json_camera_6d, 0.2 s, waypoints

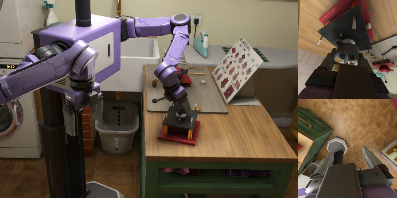R -189 73 983, -4 88 48, -62 35 -70, 94. L 145 28 1453, 37 63 68, -58 -42 70, 68. Base. Camera 851, 4 -88 -48
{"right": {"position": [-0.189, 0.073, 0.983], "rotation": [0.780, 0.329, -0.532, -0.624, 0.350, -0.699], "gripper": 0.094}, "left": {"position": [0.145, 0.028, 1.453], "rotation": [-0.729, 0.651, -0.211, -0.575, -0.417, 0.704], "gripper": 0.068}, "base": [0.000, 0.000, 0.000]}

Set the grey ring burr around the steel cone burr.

{"right": {"position": [-0.190, 0.072, 0.983], "rotation": [0.780, 0.328, -0.533, -0.624, 0.350, -0.699], "gripper": 0.094}, "left": {"position": [0.145, 0.033, 1.455], "rotation": [-0.734, 0.648, -0.205, -0.568, -0.419, 0.708], "gripper": 0.058}, "base": [0.000, 0.000, 0.000]}
